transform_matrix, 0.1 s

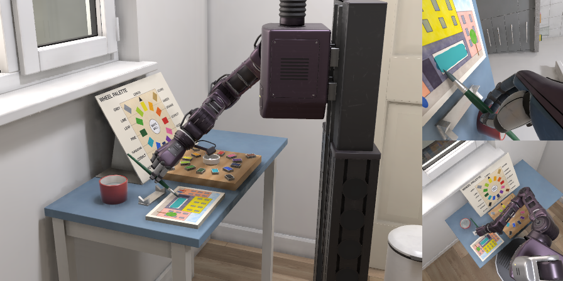R 408 -26 66, 59 -16 -79, 26 96 0, 8, tips 13 28 105, 20 50 105, 5 49 105, -9 36 47, -18 35 43. Base. Camera 131 1308 623, 9 -95 -31, -100 -9 -1
matrix: -0.761 0.264 0.592 0.408 0.210 0.965 -0.160 -0.026 -0.613 0.003 -0.790 0.066; gripper: 0.008; thumb: 0.013 0.028 0.105; index: 0.020 0.050 0.105; middle: 0.005 0.049 0.105; ring: -0.009 0.036 0.047; little: -0.018 0.035 0.043
base: 0.000 0.000 0.000

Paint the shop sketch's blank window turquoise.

matrix: -0.761 0.264 0.593 0.410 0.209 0.965 -0.160 -0.027 -0.614 0.002 -0.789 0.066; gripper: 0.000; thumb: 0.014 0.044 0.100; index: 0.019 0.043 0.103; middle: 0.005 0.041 0.102
